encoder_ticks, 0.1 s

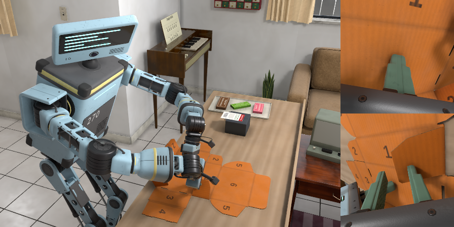R joints 104 25 -96 58 128 -61 17, 622 -93 59, -3 65 -76, 3 -76 -65, 33. L joints 90 18 -78 79 81 -69 56, 543 -9 16, 1 -43 -90, 0 -90 43, 0. Torso joints 444. Base. Camera 942 -1134 935, -35 81 -47, 92 38 -2
3231,2338,959,2711,3505,1350,2238,33,3072,2251,1165,2941,2975,1263,2687,0,444,0,0,2048

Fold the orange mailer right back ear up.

3221,2308,946,2693,3479,1364,2252,31,3067,2245,1161,2931,2975,1266,2682,0,444,0,0,2048
